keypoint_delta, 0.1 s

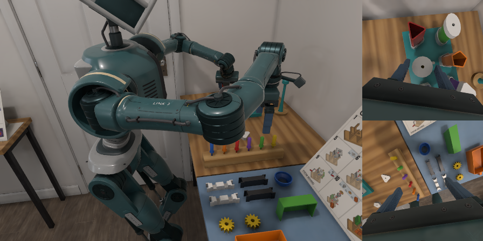R 230 410 631, 0 100 0, -11 0 -99, 110. L 213 545 1158, 13 89 45, 96 0 -28, 64. Base. Camera 660, -4 53 85, 100 7 0

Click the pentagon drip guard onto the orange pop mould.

L500485499498500502498500501
